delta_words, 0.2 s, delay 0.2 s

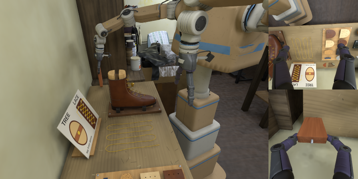R -301 478 1115, -19 98 -3, 16 0 -99, 67, tips 0 -45 146, 0 39 146. L 166 307 491, 0 100 0, 8 0 -100, 126, tips 0 75 146, 0 -74 147. Base. Camera 642, -2 51 86, 100 5 0

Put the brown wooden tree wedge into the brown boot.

R right 27 up 97 near 42 tipaway 0 close 15t500535491i500451481 L right 0 tipaway 0 B500500500
